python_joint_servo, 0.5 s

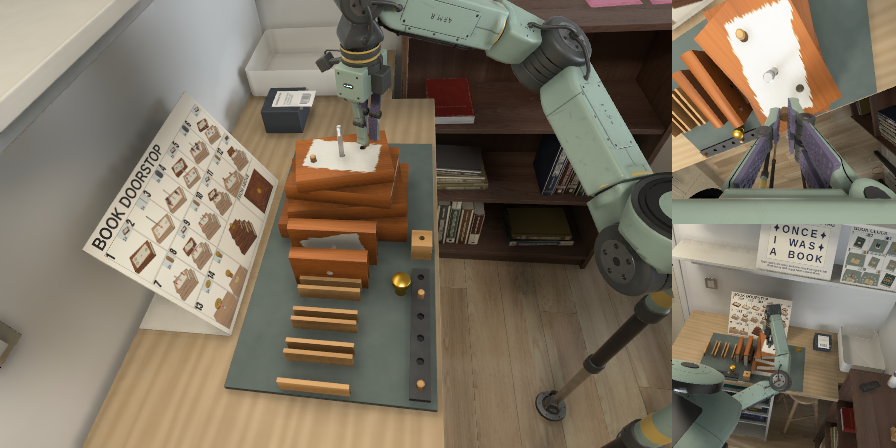R joints 51 114 -68 84 -66 113 47, 715 -33 1093, 0 1 -100, -8 -100 -1, 9. Torso joints 608. Base. Camera 424 522 1570, 37 -53 -76, -88 -47 -10
arm.servo_j([0.893, 1.990, -1.178, 1.468, -1.151, 1.970, 0.826])
arm.gripper.move(0.009)
torso.move(0.608)
base.move(0.000, 0.000, 0.000)

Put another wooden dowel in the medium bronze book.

arm.servo_j([0.902, 1.973, -1.222, 1.416, -1.198, 1.944, 0.836])
arm.gripper.move(0.000)
